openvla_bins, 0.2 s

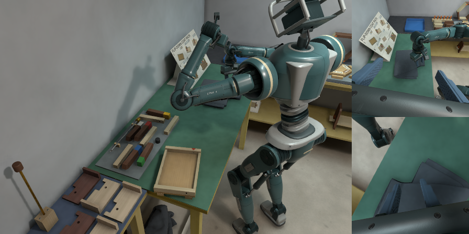R 332 -198 1644, 10 89 45, -93 25 -27, 40. L 195 -352 1290, 27 -3 96, 88 41 -23, 110. Base. Camera 989, -3 -80 -60

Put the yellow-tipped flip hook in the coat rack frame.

128 128 128 128 128 128 94 119 137 137 125 132 132 162 128 128 128
